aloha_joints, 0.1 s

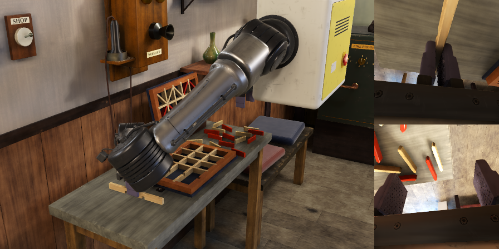R joints -5 60 -5 111 58 -92 20, 370 -470 133, 0 0 -100, 0 -100 0, 94. L joints 27 59 -59 116 52 -80 55, 370 306 70, 1 0 -100, 5 -100 0, 8. Torso joints 346. Camera -315 1119 668, 49 -80 -35, -85 -53 -1
[0.473, 1.026, -1.029, 2.026, 0.910, -1.393, 0.956, 0.08, -0.082, 1.045, -0.084, 1.932, 1.019, -1.605, 0.352, 1.00, 0.346]

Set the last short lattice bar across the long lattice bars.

[0.520, 0.897, -1.082, 2.040, 0.848, -1.480, 1.054, 0.00, -0.083, 1.046, -0.082, 1.932, 1.020, -1.604, 0.351, 1.00, 0.346]
